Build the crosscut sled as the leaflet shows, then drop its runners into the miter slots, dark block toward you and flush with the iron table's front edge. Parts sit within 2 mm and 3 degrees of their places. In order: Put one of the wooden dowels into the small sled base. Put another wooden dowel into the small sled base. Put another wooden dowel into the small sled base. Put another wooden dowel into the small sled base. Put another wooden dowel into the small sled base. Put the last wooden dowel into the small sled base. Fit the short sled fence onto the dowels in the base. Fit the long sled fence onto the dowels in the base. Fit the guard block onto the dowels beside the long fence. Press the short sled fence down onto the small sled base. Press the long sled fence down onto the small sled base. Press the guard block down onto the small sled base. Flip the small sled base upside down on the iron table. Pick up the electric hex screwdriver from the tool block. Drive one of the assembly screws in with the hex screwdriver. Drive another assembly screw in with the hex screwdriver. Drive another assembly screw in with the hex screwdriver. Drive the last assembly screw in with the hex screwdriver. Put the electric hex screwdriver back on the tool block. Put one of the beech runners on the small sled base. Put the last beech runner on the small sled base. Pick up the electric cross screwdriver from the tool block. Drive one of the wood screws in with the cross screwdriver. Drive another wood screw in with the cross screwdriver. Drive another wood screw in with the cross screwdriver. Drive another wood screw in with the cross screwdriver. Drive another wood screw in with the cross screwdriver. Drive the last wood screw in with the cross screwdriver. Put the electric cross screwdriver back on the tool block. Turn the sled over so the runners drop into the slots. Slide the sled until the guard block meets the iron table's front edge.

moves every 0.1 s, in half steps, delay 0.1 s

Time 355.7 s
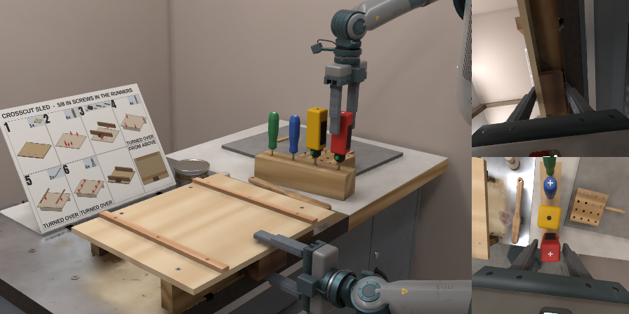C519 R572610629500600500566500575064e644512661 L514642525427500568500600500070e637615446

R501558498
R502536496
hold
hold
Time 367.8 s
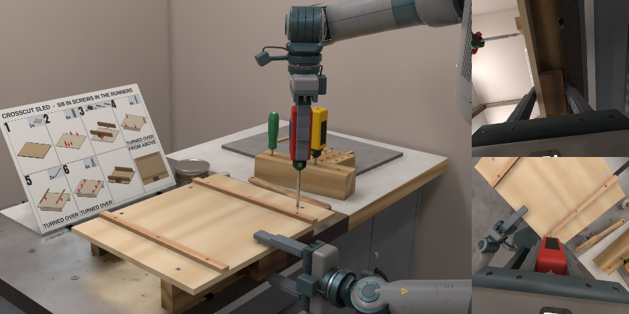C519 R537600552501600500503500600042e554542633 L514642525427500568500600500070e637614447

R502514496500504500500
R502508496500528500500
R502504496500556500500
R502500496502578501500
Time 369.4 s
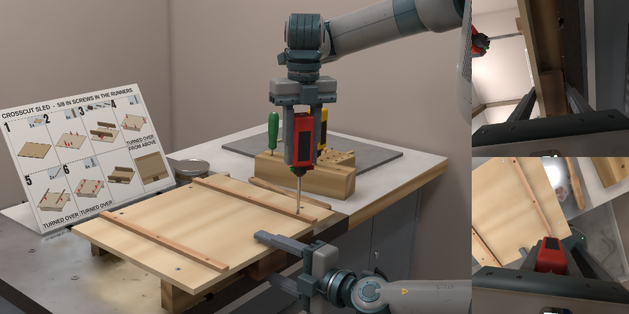C519 R537603551501600499597499524042e557552632 L514642525427500568500600500070e637614447

R502506496
R501512498
R501514498
R501516498
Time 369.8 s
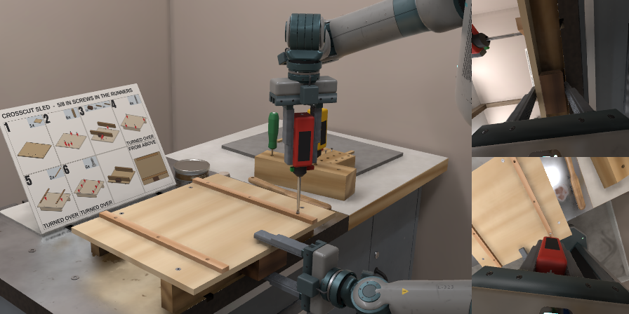C519 R537603551501600499597500524042e557552632 L514642525427500568500600500070e637614447

hold
hold
hold
hold
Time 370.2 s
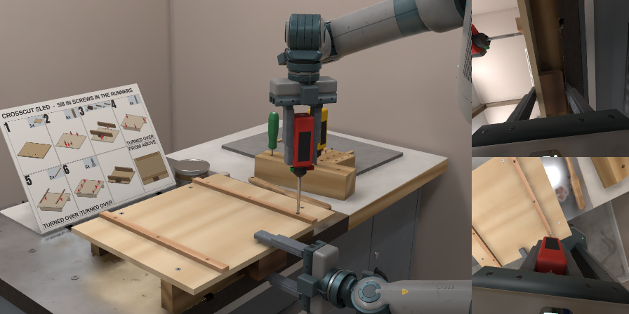C519 R537603551501600499597499524042e557552632 L514642525427500568500600500070e637614447

hold
hold
hold
hold
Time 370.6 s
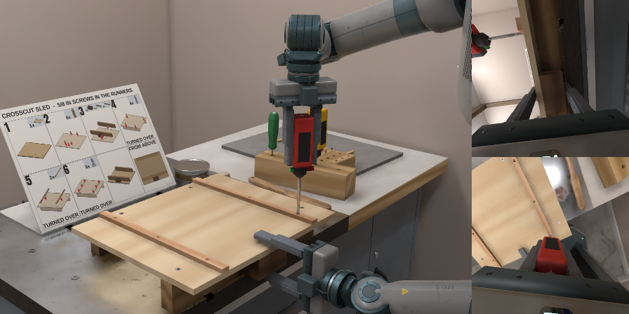C519 R537604551501600499597499525042e557552632 L514642525427500568500600500070e637614447

hold
hold
hold
hold
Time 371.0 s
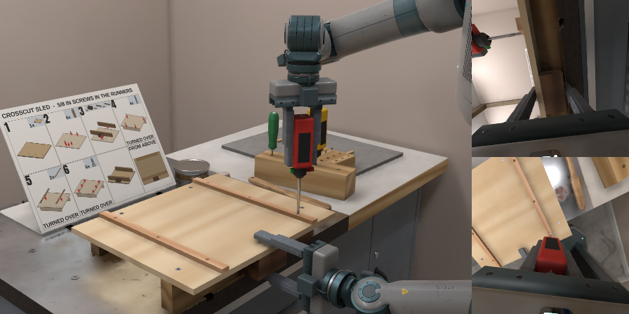C519 R537604551501600499597499525042e558552632 L514642525427500568500600500070e637614447

hold
hold
R501510498
R501512498
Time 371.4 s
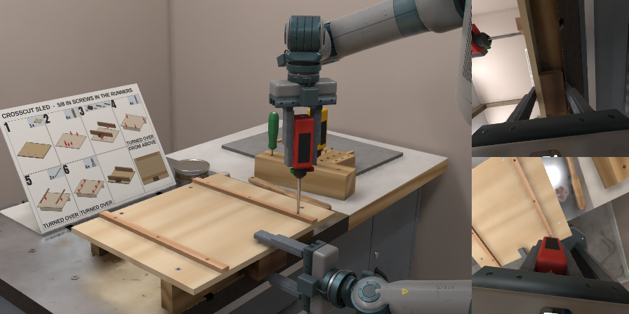C519 R537604551501600499597499525042e558552632 L514642525427500568500600500070e637614447

hold
hold
hold
hold
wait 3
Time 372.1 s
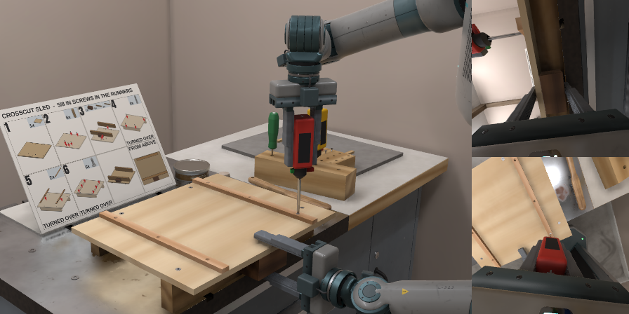C519 R537604551501600499597499526042e558552632 L514642525427500568500600500070e637614447

R501506498
R501500498
R501494498e498494499
R502488496e496490500
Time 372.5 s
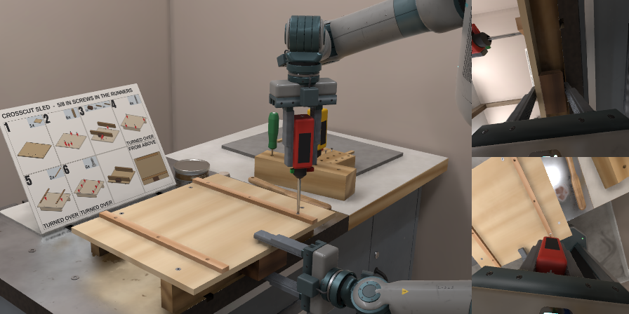C519 R537604551501600499597499525042e558552632 L514642525427500568500600500070e637615447

R502482496502502501500e491486500
R502476496
R502470496
R504462502500498500500
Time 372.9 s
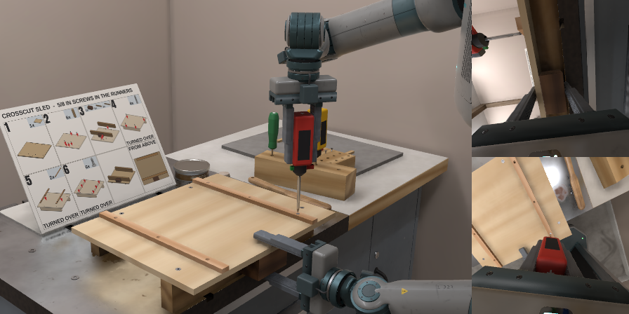C519 R537602551501600499597499524042e557551632 L514642525427500568500600500070e637614446

R511446528500486500500e511444532
R520432559500472500500e537414564
R532426597500454500500e578400591
R542430622500444500500
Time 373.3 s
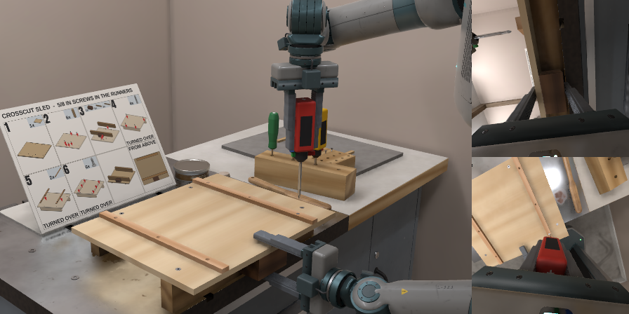C519 R538594555500600499595500531042e558543636 L514642525427500568500600500070e637614447

R545436637500438500500
R546438640500436500500
R544438639501434498500
R543438638503434499500
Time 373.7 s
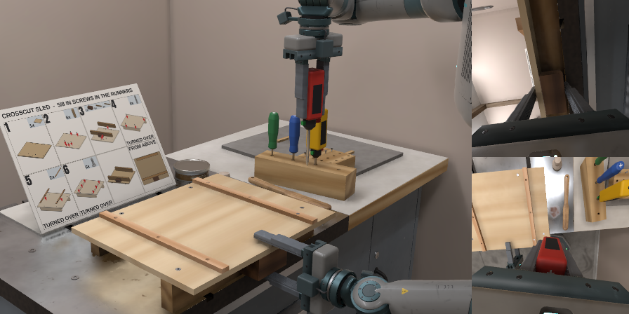C519 R545583578500600499579501562042e581529653 L514642525427500568500600500070e637614446

R543438638503434499500
R543438638502434501500
R544438639502434501500
R545438637502434501500
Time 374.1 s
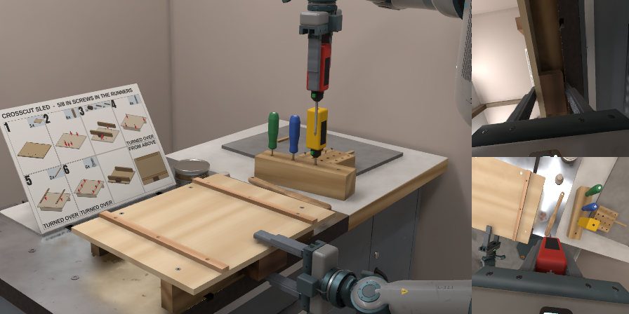C519 R552573602501600499549500587042e609520662 L514642525427500568500600500070e637615446

R543444624502434501500
R536452615503436499500
R537470617503442499500
R539488627503450499500
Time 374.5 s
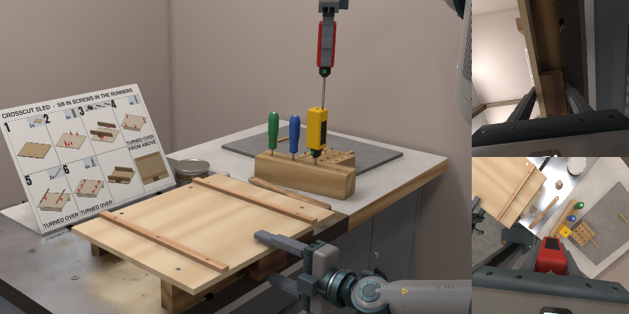C519 R559563625501600499512501599042e632513663 L514642525427500568500600500070e637615446

R541518628502450501500
R539546618502446501500
R538572611502444501500
R536586610502444501500e552490486
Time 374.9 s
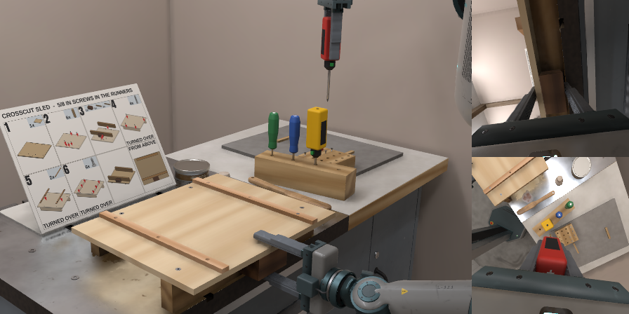C519 R565565647501600500480501598042e648509660 L514642525427500568500600500070e637615446

R536594615502444501500
R535596616502444501500
R538598615503444499500
R535596612502446501500
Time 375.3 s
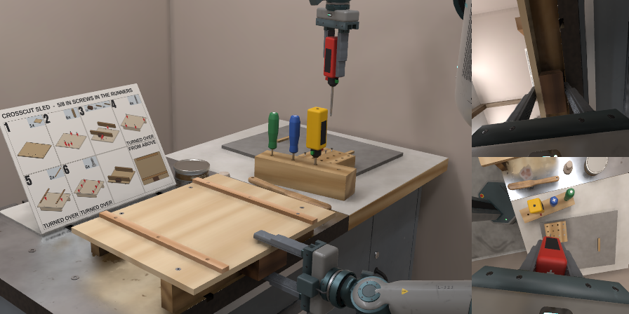C519 R571581667501600499449501586042e655507658 L514642525427500568500600500070e637615446

R530588591504456502500
R522578567504468502500
R512564535504480500500
R505552512
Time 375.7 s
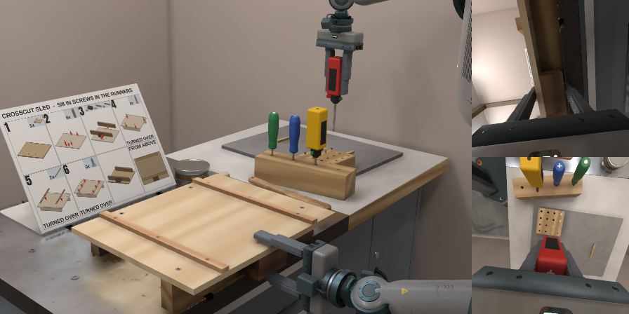C519 R577597685500600500428500569042e654507658 L514642525427500568500600500070e637615446

R501532498
R502514496500500500500
R502500496
hold
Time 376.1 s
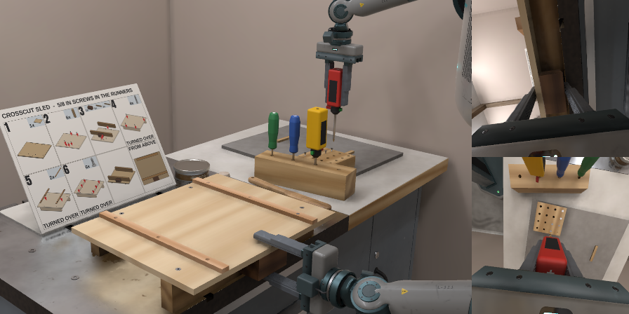C519 R577605687501600501425500566042e652508659 L514642525427500568500600500070e637615446

hold
R496496491500504500500
R491496487500508500500
R491502487500508500500
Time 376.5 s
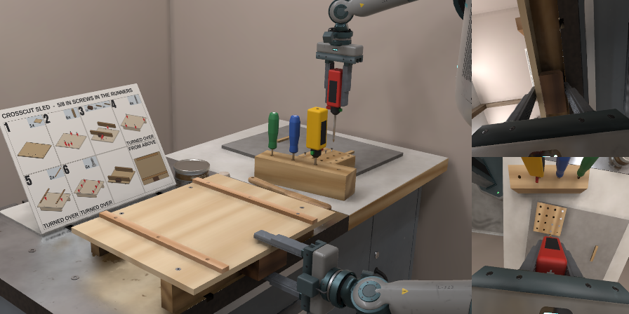C519 R577605686501600501425500567042e652508659 L514642525427500568500600500070e637615446

R497510492
R500516496
R501516498
R501512498500508500500
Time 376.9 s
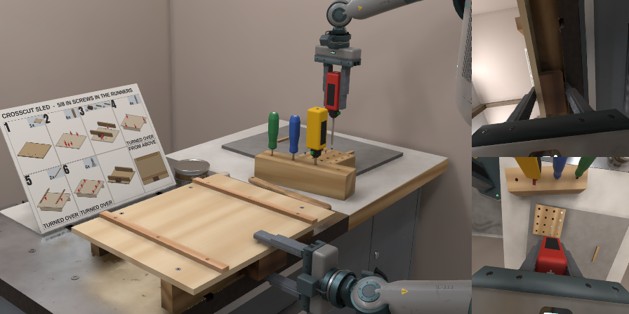C519 R576608685501600501427500569042e651509659 L514642525427500568500600500070e637615446

R502510496500518500500
R503504495500540500500
R504502496500560500500
R504500496500576500500
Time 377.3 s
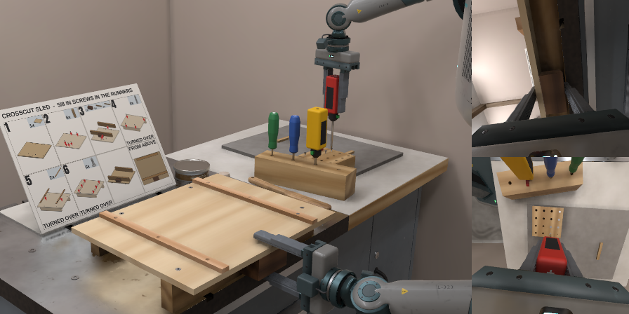C519 R576610685501600501438500579042e650510659 L514642525427500568500600500070e637615446

R502500496500578500500
R502498496502572501500e502506501
R502496496502562501500
R502496496502540501500
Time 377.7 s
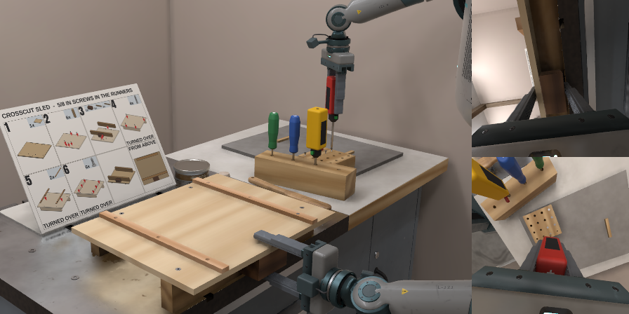C519 R576610685501600500479500598042e649510660 L514642525427500568500600500070e637615446

R502496496500520500500
R502494496
hold
R502492496
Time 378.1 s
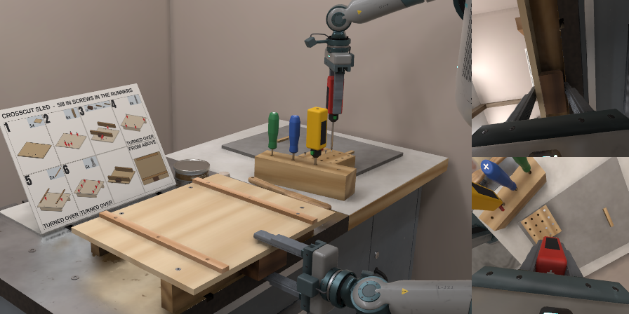C519 R576610685501600500492500600042e650510659 L514642525427500568500600500070e637615446

R502490496
R502486496
R501486498
R501484498
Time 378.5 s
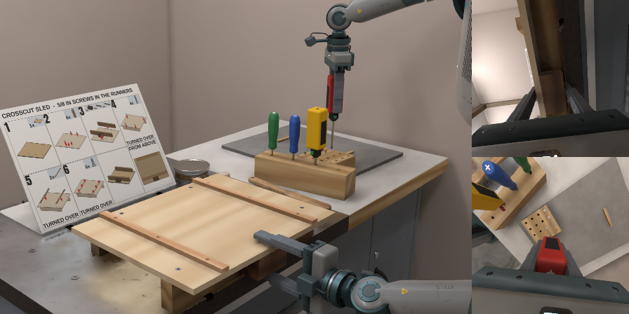C519 R576609685501600500492500600042e650510659 L514642525427500568500600500070e637615446

R501482498
R502476496
R502474496
R502470496
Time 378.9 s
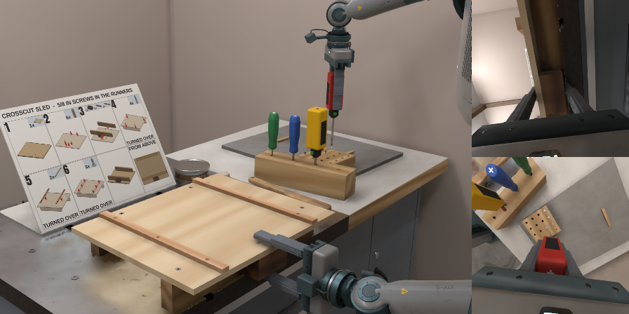C519 R576607685501600500492500600042e651510659 L514642525427500568500600500070e637615446

R502468496
hold
R502484496
hold
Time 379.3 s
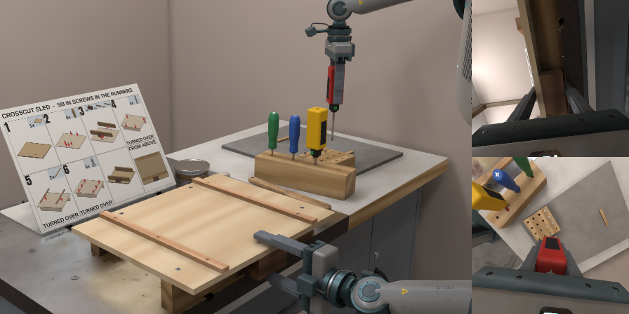C519 R576603685501600500492500600042e652509659 L514642525427500568500600500070e637615446

hold
hold
R479456476500502500500
R455418451
R430392426500502500500
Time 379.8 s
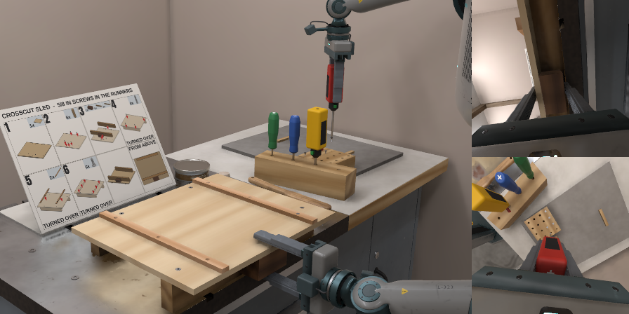C519 R574600683501600500492500600042e652509659 L514642525427500568500600500070e637615446

R420394415500502500500
R413402409500504500500
R412404409
R413404407500504500500
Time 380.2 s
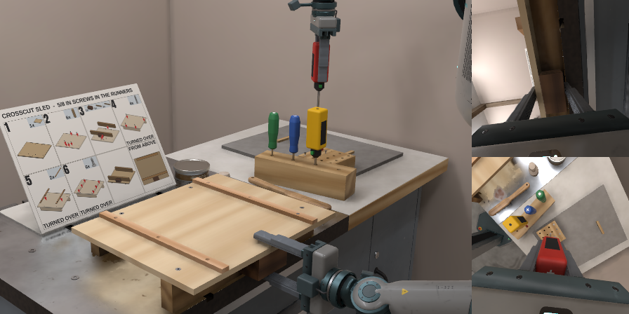C519 R560582669501600501494500600042e646510660 L514642525427500568500600500070e637615446

R413406407
R408420402e387520510
R403442395498502499500e377518505
R397478392498504499500e369518499
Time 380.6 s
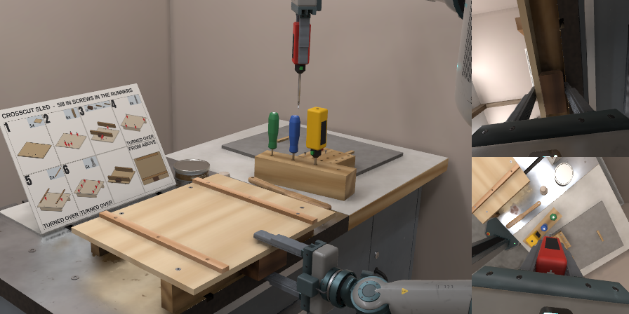C519 R545567653501600501496499600042e629515663 L514642525427500568500600500070e637615446

R397510390e370522491
R396534391499504502500
R397544392
R399550393501504503500
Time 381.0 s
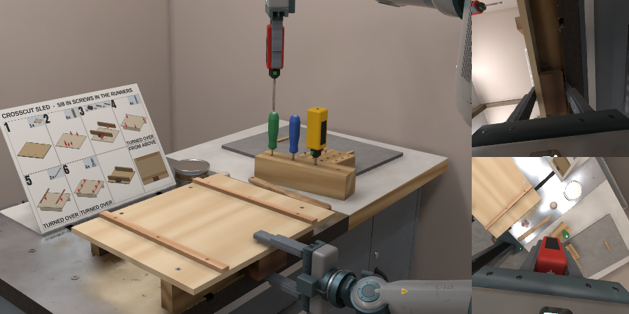C519 R526569635502600500498500600042e606518662 L514642525427500568500600500070e637615446

R399552393
R399552393502504501500
R399550393
R400550392499504502500
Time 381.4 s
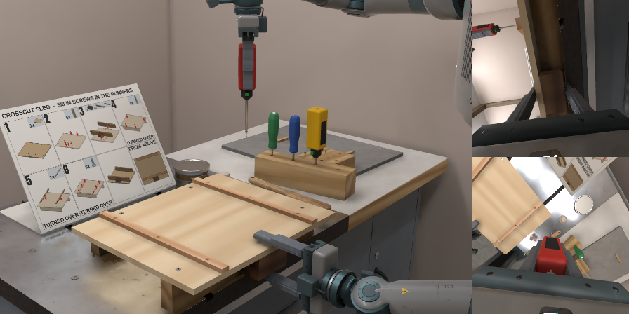C519 R508579617502600500500500600042e584525655 L514642525427500568500600500070e637614446

R403550395
R416554409
R435554429501502503500
R461552458
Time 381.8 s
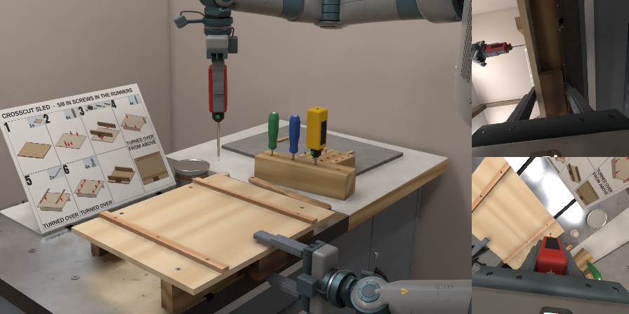C519 R492589600502600500502500600042e564531644 L514642525427500568500600500070e637614447

R483544480
R499530497
hold
hold
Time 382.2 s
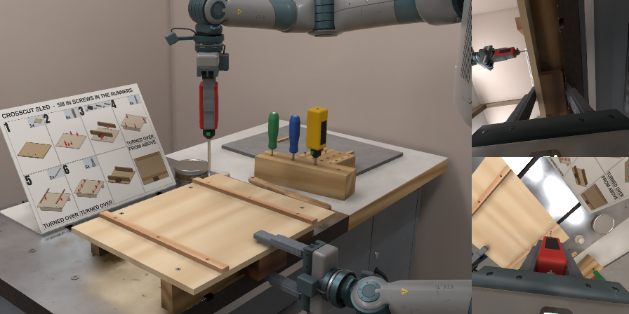C519 R488597596501600500502500600042e560536640 L514642525427500568500600500070e637614447

hold
hold
R499500497
R496506500
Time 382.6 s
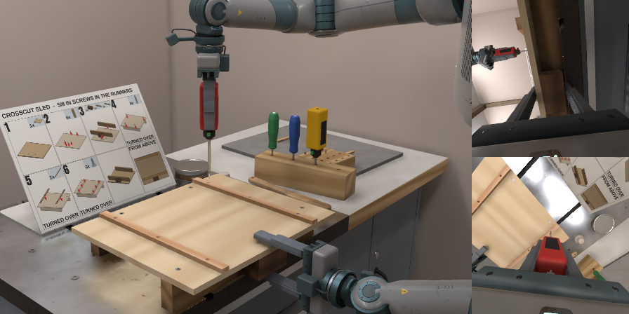C519 R488597596501600500502500600042e560536640 L514642525427500568500600500070e637614447

R496510500
R498512499
R502512496
R502512496500500500500
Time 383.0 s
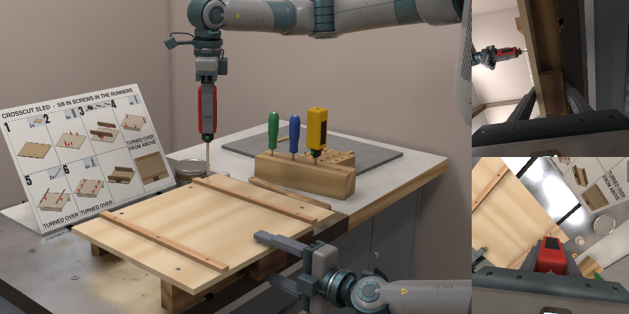C519 R487600597501600500502500600042e560537639 L514642525427500568500600500070e637614447

R502512496e498500499
R502510496500504500500
R502506496500528500500
R502502496500556500500
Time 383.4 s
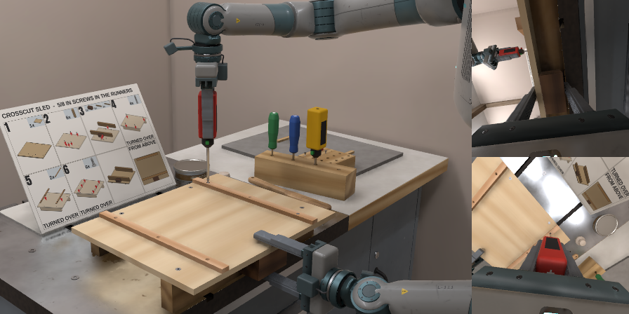C519 R487602596501600500504500600042e560538639 L514642525427500568500600500070e637615446

R502500496500578500500
R502498496500586500500
R501496494500586500500
R501498494500586500500
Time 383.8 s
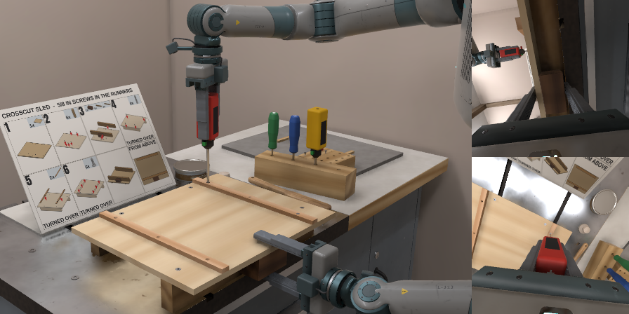C519 R487603596501600499547500588042e560539639 L514642525427500568500600500070e637615446

R500498496502586501500
R502498496502586501500
R502500496500586500500
R501500498500582500500
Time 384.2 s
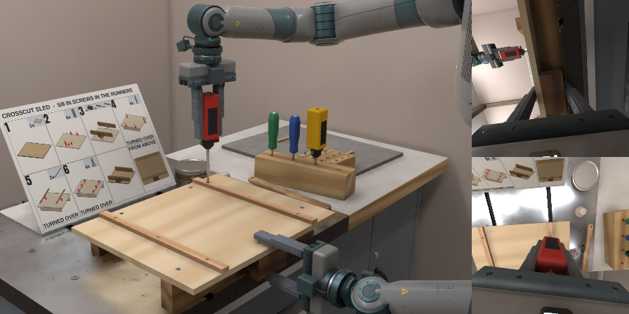C519 R487603596501600499584500554042e560541638 L514642525427500568500600500070e637615446

R501500498500558500500
R501500498500530500500
hold
hold
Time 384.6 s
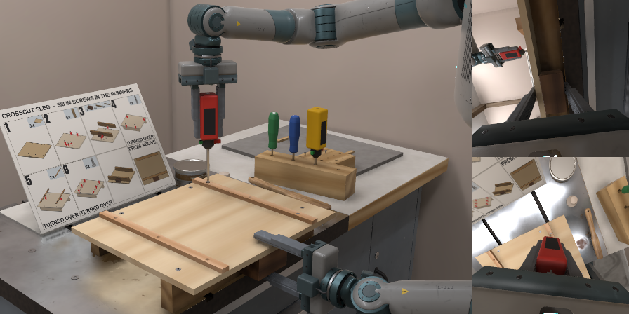C519 R487603596500600499597500524042e560543638 L514642525427500568500600500070e637615446

hold
hold
R502506496
R502512496
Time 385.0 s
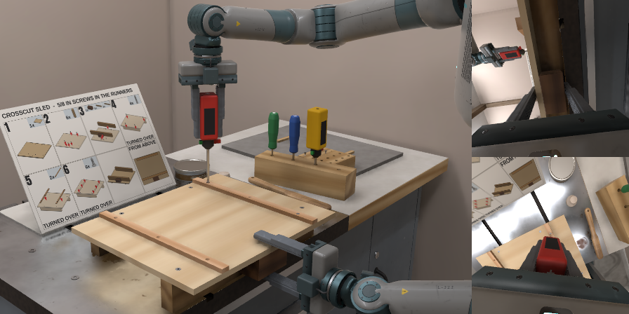C519 R487603596500600499597500524042e560543638 L514642525427500568500600500070e637615446

R502516496
R501520498
hold
hold
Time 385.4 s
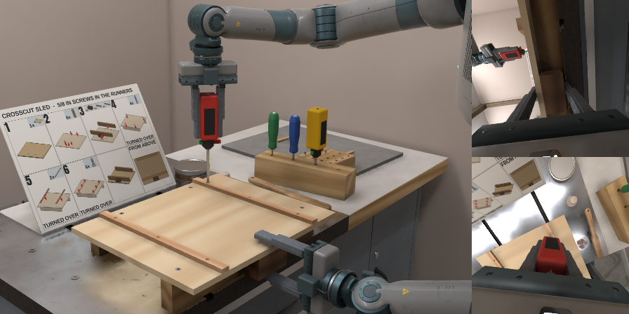C519 R487603596500600499597500524042e560543638 L514642525427500568500600500070e637615447

R503520499500500500500
hold
hold
hold
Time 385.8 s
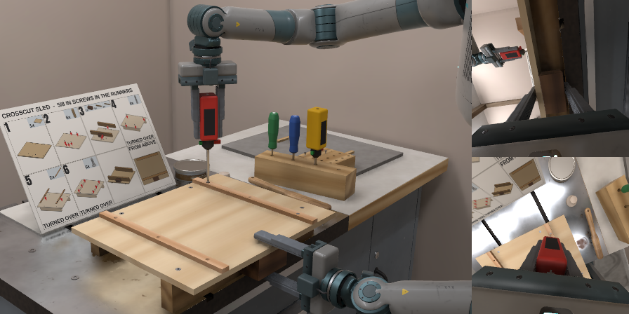C519 R487604596500600499597500524042e560543638 L514642525427500568500600500070e637615447

hold
hold
hold
hold
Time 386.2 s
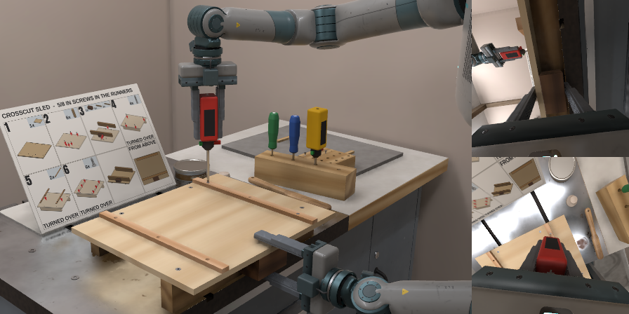C519 R487604596500600499597500524042e560543638 L514642525427500568500600500070e637615446

hold
hold
hold
hold
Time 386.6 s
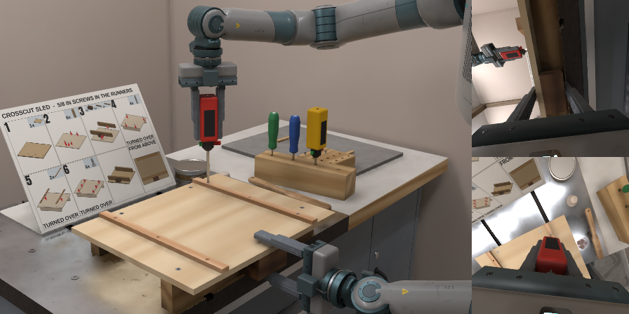C519 R487604596500600499597500524042e560543638 L514642525427500568500600500070e637615446

R501514498
R501516498
hold
hold
hold
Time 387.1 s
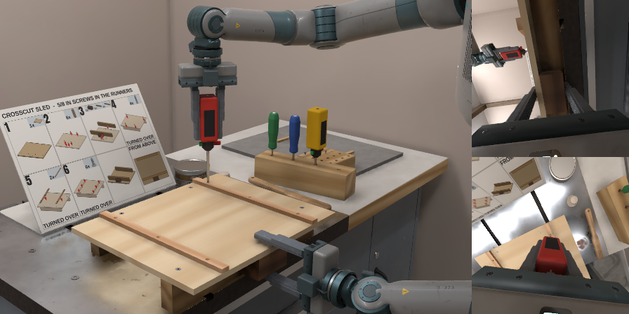C519 R487604596500600499597500525042e560543637 L514642525427500568500600500070e637615446

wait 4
R503508499
R503500499
R503494499
R502488496
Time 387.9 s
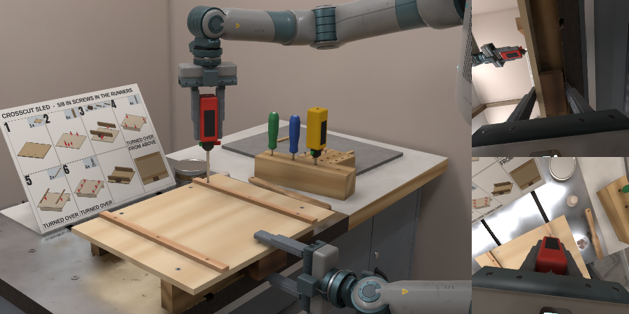C519 R487604596500600499597500524042e560543638 L514642525427500568500600500070e637615446

R502480496
R502472496
R502466496
R506462501500498500500
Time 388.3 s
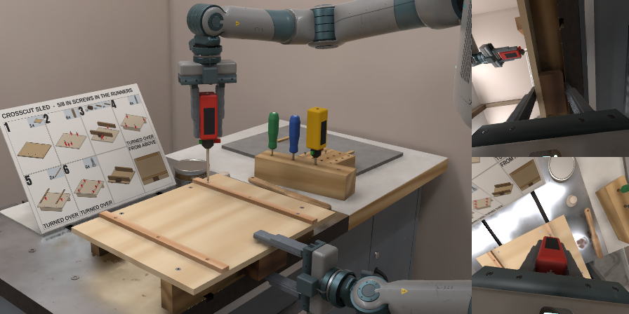C519 R487602596500600499597500524042e560543638 L514642525427500568500600500070e637615446

R520448519500486500500
R540436540500470500500
R562432567500452500500
R581438583500440500500
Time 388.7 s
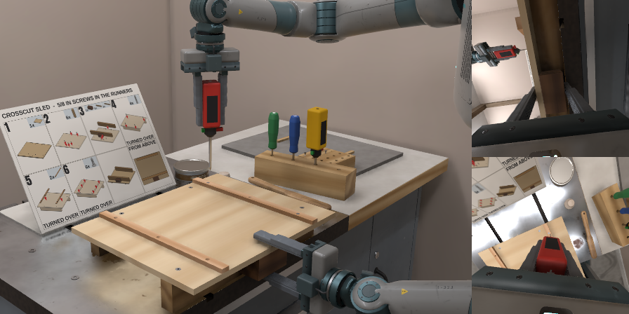C519 R489595599500600499595500531042e562539641 L514642525427500568500600500070e637615446

R589444594501434498500
R590446597501432498500
R590446597501432498500
R588448596500430500500
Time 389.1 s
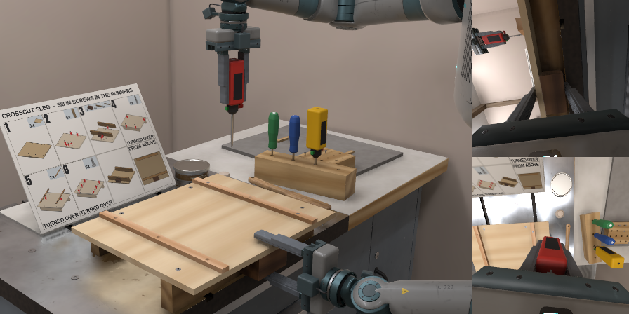C519 R503585615500600499577500564042e578532651 L514642525427500568500600500070e637615446

R590448597500430500500
R590446597500430500500
R587448593501432498500
R583452589501432498500
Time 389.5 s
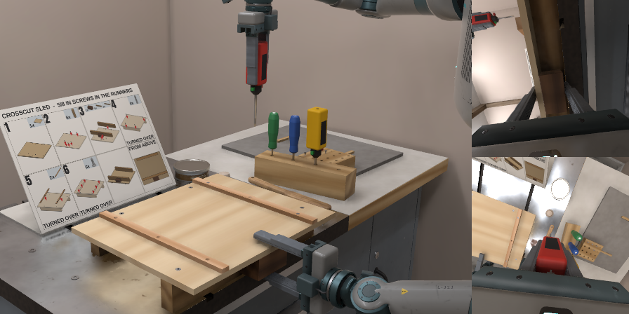C519 R518576632500600499544500590042e597525659 L514642525427500568500600500070e637615446

R580460585501436498500
R580472585501440498500
R578494584500444500500
R579516582500444500500
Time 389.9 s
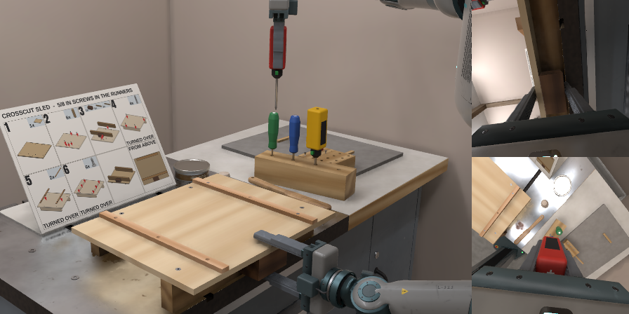C519 R532570648501600500507500600042e613520662 L514642525427500568500600500070e637615446

R580544585500440500500
R583566589502438501500
R584578591502436501500
R587582591502434501500
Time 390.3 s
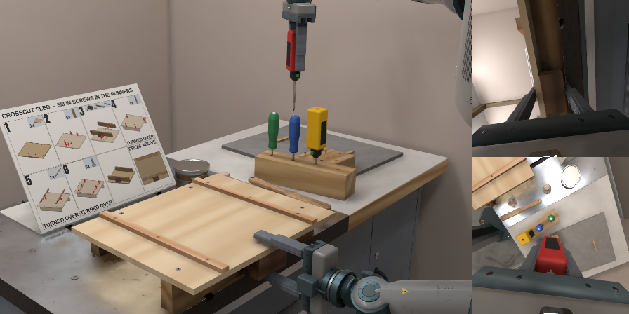C519 R546576663501600500472501596042e630516663 L514642525427500568500600500070e637615446

R585582590502434501500
R583582589502436501500
R567574572502448501500
R549566549503462499500
